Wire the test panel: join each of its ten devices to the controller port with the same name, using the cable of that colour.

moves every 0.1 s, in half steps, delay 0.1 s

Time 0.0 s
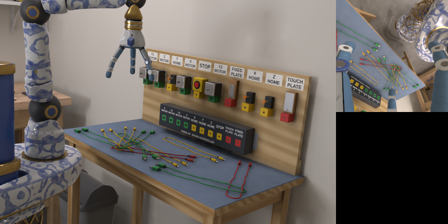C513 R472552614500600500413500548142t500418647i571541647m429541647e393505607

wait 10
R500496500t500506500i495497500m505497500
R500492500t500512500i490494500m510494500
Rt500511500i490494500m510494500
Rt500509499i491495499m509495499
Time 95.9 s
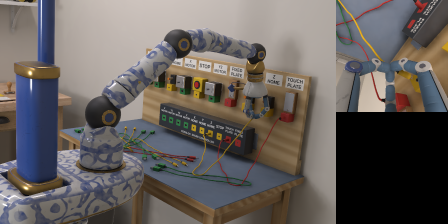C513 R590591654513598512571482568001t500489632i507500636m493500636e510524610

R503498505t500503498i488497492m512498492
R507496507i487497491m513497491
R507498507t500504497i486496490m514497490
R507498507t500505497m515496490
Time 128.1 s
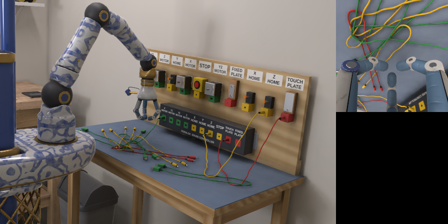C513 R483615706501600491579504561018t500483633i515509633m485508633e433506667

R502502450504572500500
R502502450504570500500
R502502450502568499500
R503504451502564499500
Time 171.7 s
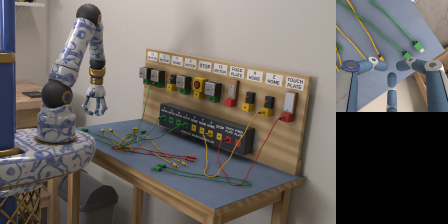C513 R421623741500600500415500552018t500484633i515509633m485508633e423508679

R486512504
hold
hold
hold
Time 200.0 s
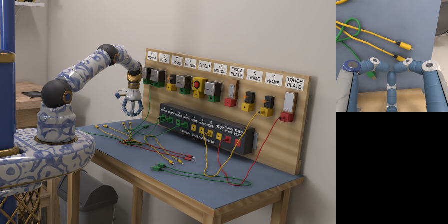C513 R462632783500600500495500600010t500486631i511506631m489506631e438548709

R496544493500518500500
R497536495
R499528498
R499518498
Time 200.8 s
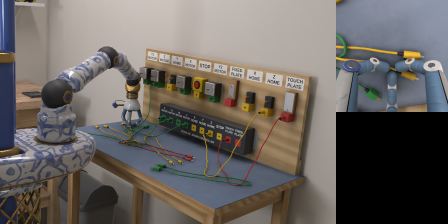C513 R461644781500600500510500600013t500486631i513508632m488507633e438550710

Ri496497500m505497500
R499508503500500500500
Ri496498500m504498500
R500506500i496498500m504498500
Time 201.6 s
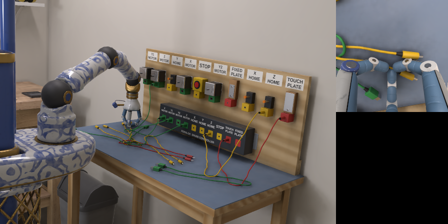C513 R461644781500600500510500600007t500485631i510505633m493504633e438551710

Rt500505498i490495492m509495492
Rt500504499i492496494m507496494
Rm508495494
Rt500505499i491495494
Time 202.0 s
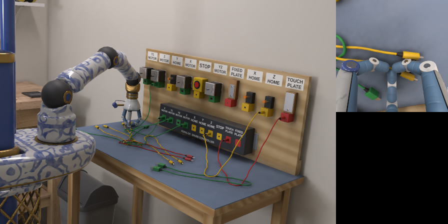C513 R461644781500600500510500600005t500485630i508504632m494504632e438551710

Rt500505498m509495493
hold
hold
hold
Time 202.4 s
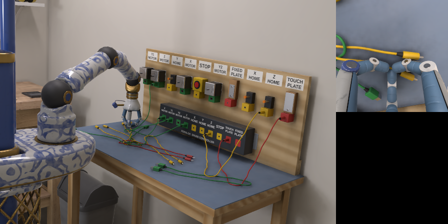C513 R461644781500600500510500600005t500486630i508504632m494504632e438551710

R500500500
R500492500
R499482498t500504499i490496494
R495476496m510496493
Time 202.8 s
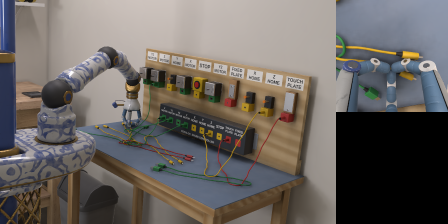C513 R461643781500600500510500600003t500488630i508503632m493502632e437550710

R491472494
R489466490t500504498i490496493
R487460487m511496493
R487460487
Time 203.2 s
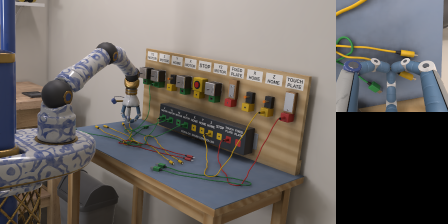C513 R459637780500600500510500600002t500488631i508503632m493502633e436545708

R490464492t500505498
R494472494i489496493
R496484498t500505497m511496492
R499494498m511495492
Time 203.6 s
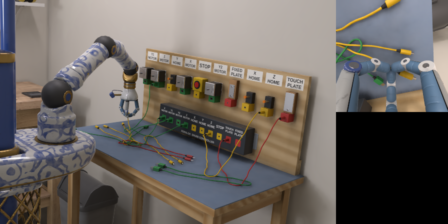C513 R457630778500600501510499600002t500488632i508502633m494502633e435539705

hold
hold
Rt500505497
Ri488496492
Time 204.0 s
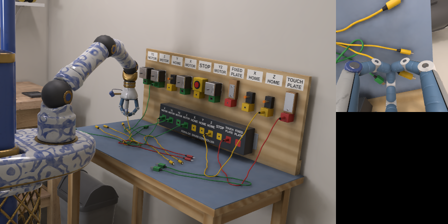C513 R457629778500600500510500600001t500489631i508502633m494501633e435538705

hold
R499496494500504500500t500504498m512496492
R495490484500508500500
R494480471502512499500
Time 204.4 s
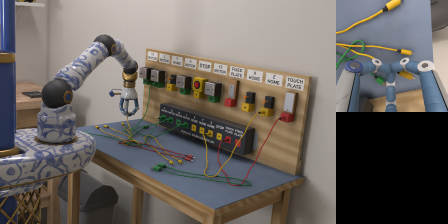C513 R457629777500600500512500599000t500490631i508501633m494501633e435538705

R491474459502516499500
R489466448503520501500
R486460438503520501500
R492456425502522499500
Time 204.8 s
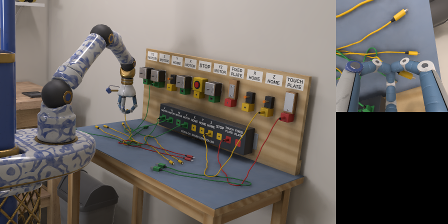C513 R455623768500600503524497597000t500490631i508501633m494501633e433527698

R501456415502524499500
R519462409502524499500
R538470409502524499500
R557482413502526499500
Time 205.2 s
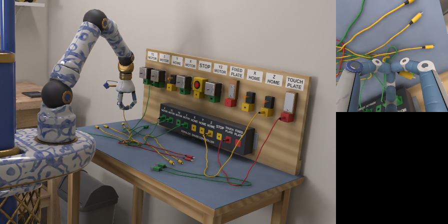C513 R456614749502600505540495591000t500490631i508501633m494501633e428513683

R570492419500526500500
R576498425502524499500
R577500427502524499500
R578500428502524499500
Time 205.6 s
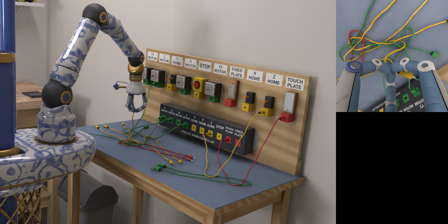C513 R471613732504600507557492582000t500490631i508501633m494501633e430507672

R580502427501522497500
R580502427501520497500
R578500428501520497500
R581500433501516497500
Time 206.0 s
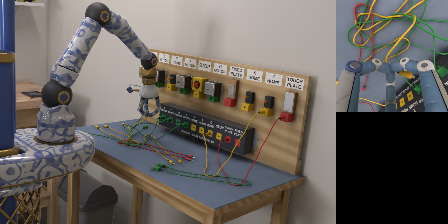C513 R488613716506600507569491572000t500490631i508501633m494501633e434506667

R588502436501512497500
R593504445501508497500
R595506453
R597512466
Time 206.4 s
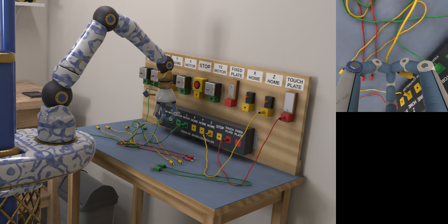C513 R505613704508599507575489566000t500490631i508501633m494501633e441509663

R596520481500500500500
R588532498
R572540514
R554542523i488496492
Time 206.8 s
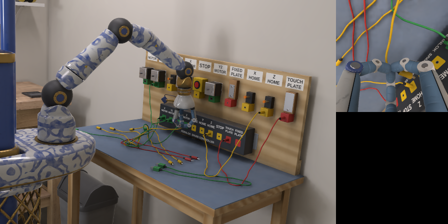C513 R527619700507600507575490566000t500490631i508501633m494501633e455519664

R539540525
R528534523
R518524517
R511512510
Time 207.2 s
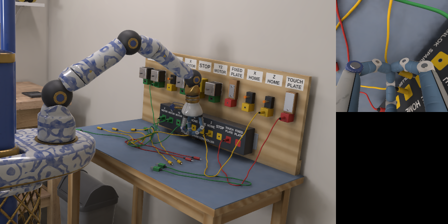C513 R535627705507600507575490566000t500490631i507501633m493501634e464530669

R505506504
R501500502
Rm513496491
hold
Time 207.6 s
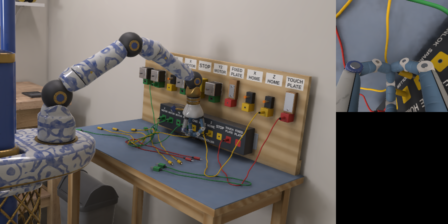C513 R536628706508599507575490566000t500490631i507501633m493501634e465532670

hold
Rt500504497
hold
R502496503
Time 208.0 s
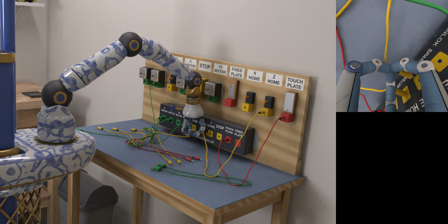C513 R536628706508599507575489566000t500490631i508501633m494501634e465532670

R505492509
R507494507
R506498506
R508500505
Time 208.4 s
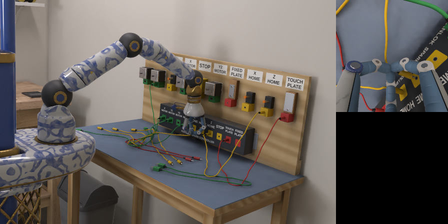C513 R537627707508599507575489566000t500490631i508501633m494501634e465532670

R507502503
R507504503
R506502501
R506502501
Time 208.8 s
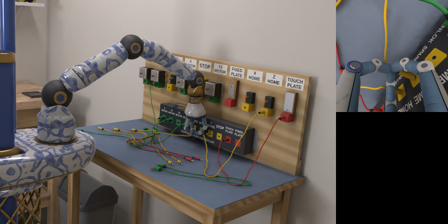C513 R539628708508599507575489566000t500490631i508501633m494501634e466534671

R505500504
R504496507504494495500
R502492508508490490500
R500488507510486489500
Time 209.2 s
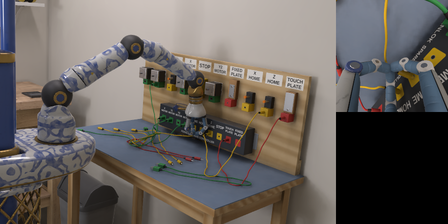C513 R539628709509599509573487567000t500489631i508500633m494499634e466534671

R501488509510486489500
R502492508
R503494505503498498500t500506497
hold
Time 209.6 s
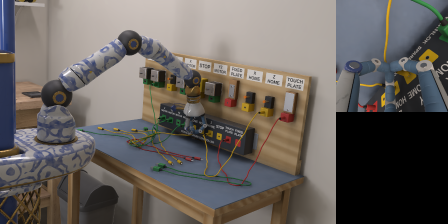C513 R539626709514598515567480571001t500489631i508499633m493499633e465530668

hold
hold
R507500507t500508495i485496489m516496488
R510500508t500516488i476492477m524491476
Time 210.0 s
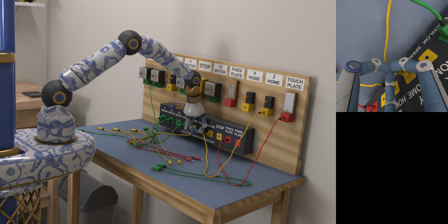C513 R539626709514598515567479571001t500489632i508499633m493498633e465530667

R511500510t500523480i469488463m531488462
R512500512i469488462m531488461
R514500515t500524479
R518502517i469489463m532488462
